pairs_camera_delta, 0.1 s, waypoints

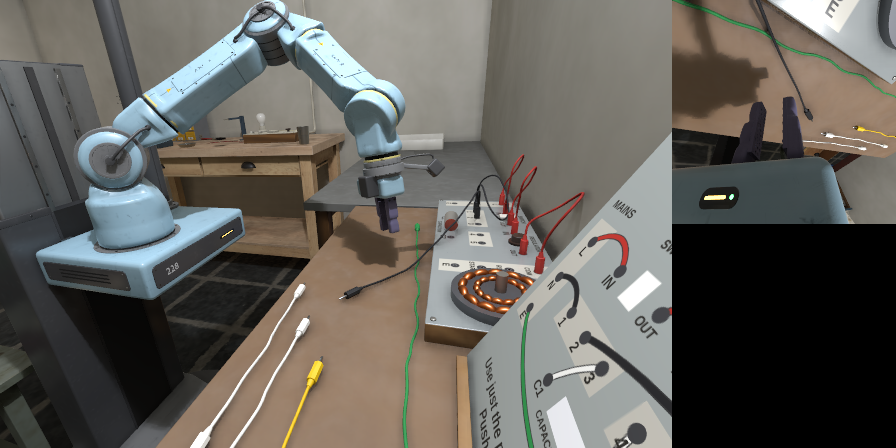R 99 2 583, 18 96 21, 34 14 -93, 21. Base. Camera 304, -7 -93 -35

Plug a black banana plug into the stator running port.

position x=-26 y=+21 z=-29 rotation rx=-3.1 ry=-7.1 rz=+11.0 | base forward=+0 left=+1 turn_left=+0.0
